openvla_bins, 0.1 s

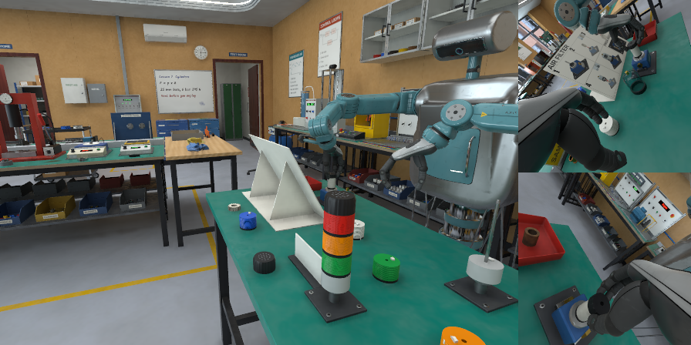R 288 8 1088, 3 97 24, 75 -18 63, 32, tips 16 23 124, 24 70 126, 7 70 125. L 412 34 792, 2 97 25, 89 10 -45, 60, tips 15 -9 124, 21 -84 125, 4 -84 125. Base. Camera 398, -2 -97 -25

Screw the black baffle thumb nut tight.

128 128 128 128 127 127 80 128 132 127 128 127 128 128 128 128 128 128 128 128 128 128 161 128 128 128 128 128 128 128 128 128 128 128 128
